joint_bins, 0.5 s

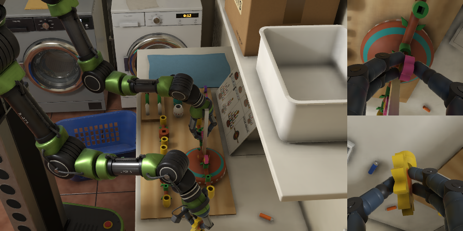R joints 7 19 89 -12 -68 -148, 653 -298 172, 9 13 -99, -82 58 0, 11, tips 0 -15 146, 12 11 147, -12 14 146. L joints -13 13 92 -21 -67 -137, 616 120 139, 9 -12 -99, 90 44 3, 11, tips 0 16 145, 12 -9 146, -12 -14 146. Torso joints 785. Base. Camera 707 -1022 1233, -13 74 -66, 99 17 0

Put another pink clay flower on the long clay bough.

128 128 128 128 128 128 0 128 128 128 128 128 128 128 128 128 128 128 124 127 132 130 0 128 128 128 128 128 128 128 128 128 128 128 128 128
